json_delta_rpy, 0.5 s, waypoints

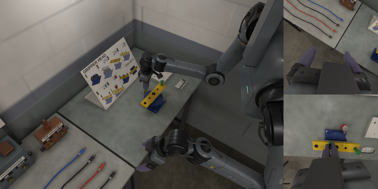R 499 -270 166, 0 0 -100, -13 -99 0, 8. L 399 237 305, 57 0 -82, 0 -100 0, 94. Base. Camera 321 598 1116, 15 -64 -76, -97 -23 0

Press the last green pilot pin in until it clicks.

{"right": {"position": {"x": -11.2, "y": 73.4, "z": -2.0}, "rotation": {"roll": 0.2, "pitch": -0.1, "yaw": 0.1}, "grip": 0.00}, "left": {"position": {"x": -0.1, "y": -0.2, "z": 0.8}, "rotation": {"roll": -0.1, "pitch": 0.7, "yaw": 0.1}}, "base": {"forward": 0.1, "left": 0.4, "turn_left": 0.0}}
